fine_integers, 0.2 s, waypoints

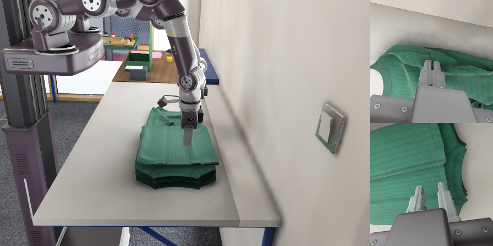R 482 -265 145, -1 11 -99, -1 -99 -11, 24. L 561 222 58, 0 0 -100, -1 -100 0, 2. Base. Camera 406 -1199 632, 6 91 -41, 100 -5 5
48182,-26499,14475,-30278,179,103,2440,56144,22216,5779,-31414,117,-66,214,0,0,0

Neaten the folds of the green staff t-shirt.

48181,-26513,14471,-30281,178,101,2440,55864,22491,5870,-31410,391,-48,300,11,-19,3
